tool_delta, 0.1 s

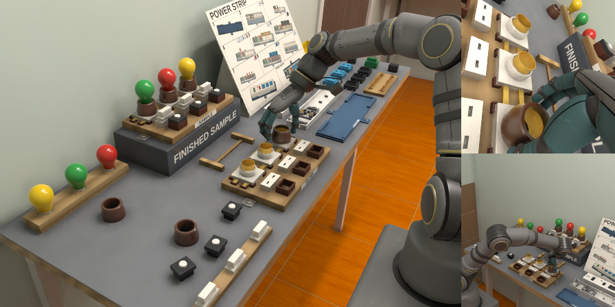R 120 526 904, 0 100 1, -93 0 -37, 56, tips 13 5 105, 20 73 106, 5 73 106. Base. Camera 578, 0 54 84, 100 0 0

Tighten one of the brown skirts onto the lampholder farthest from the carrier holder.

R500497502499501431498t500502500i500500500m500497500 B500500500
